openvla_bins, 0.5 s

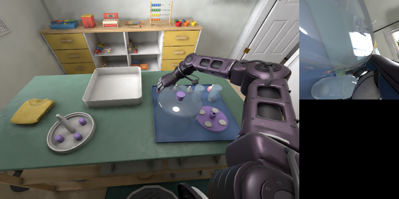R 88 -53 661, -11 43 89, -93 27 -25, 44, tips 13 10 104, 18 67 105, 3 68 105, -11 63 102, -24 64 92. Base. Head -24 47. Camera 548, 0 -68 -73

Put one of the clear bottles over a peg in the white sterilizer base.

128 116 115 128 128 128 89 128 131 127 127 125 127 128 125 127 128 126 127 128 126 128 128 128 128 128 128
